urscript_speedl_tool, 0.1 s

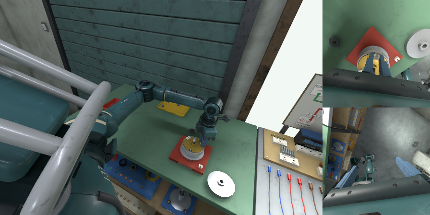R 207 311 -128, 0 100 0, 17 0 -98, 110. L 218 545 492, 0 100 0, 1 0 -100, 16. Base. Camera 633, 3 58 81, 100 -4 0

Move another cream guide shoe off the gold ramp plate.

speedl(in_tool([0.000, 0.000, 0.000, 0.00, 0.00, 0.00]), a=5) # right
rq_move(0) # right
speedl(in_tool([-0.001, 0.000, -0.036, 0.00, 0.00, 0.00]), a=5) # left
rq_move(255) # left
set_base([0.000, 0.000, 0.00])
